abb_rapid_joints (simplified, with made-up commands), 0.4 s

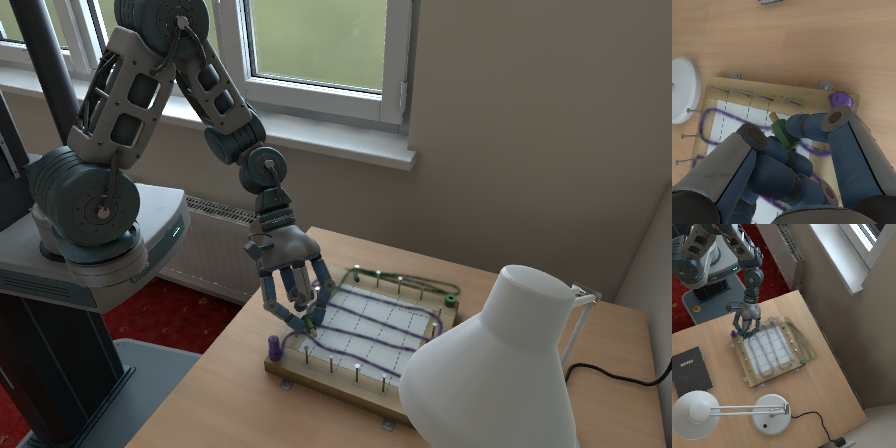R joints 36 -94 30 136 41 21 -86, 486 -28 91, 42 -48 -77, -51 57 -64, 0, tips 0 21 128, 16 0 157, 0 -19 96, -15 0 156. Torso joints 503. Base. Camera 670 -543 665, -21 79 -57, 97 25 0
MoveAbsJ [36.5,-94.4,30.2,136.0,41.3,21.1,-86.5], v10, fine, tool0;
g_MoveTo 0.0;
Set_thumb [0.0,21.4,128.1];
Set_index [15.9,0.0,156.6];
Set_middle [0.0,-18.6,95.6];
Set_ring [-15.3,0.0,156.4];
Set_torso [502.6];
Set_base [0.0,0.0,0.0];

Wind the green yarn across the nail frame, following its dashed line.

MoveAbsJ [57.9,-104.4,30.6,136.0,41.2,14.8,-93.5], v300, fine, tool0;
Set_thumb [0.0,28.8,120.5];
Set_index [3.0,1.0,149.7];
Set_middle [0.0,-23.6,96.1];
Set_ring [-1.7,0.0,149.3];
Set_torso [503.9];
Set_base [0.3,0.0,0.0];
